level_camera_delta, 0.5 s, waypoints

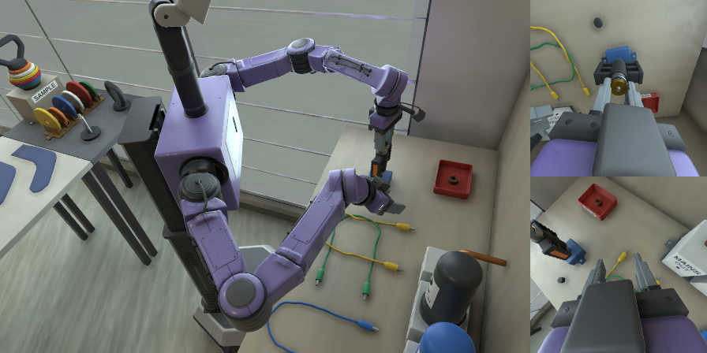R 218 813 640, 64 71 30, 42 0 -91, 52. L 238 798 848, 0 100 0, 70 0 71, 28. Base. Camera 1838, -10 72 69, 99 14 0

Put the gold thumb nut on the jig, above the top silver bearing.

R500500500501499499500 L500501501500501500515 B501500500
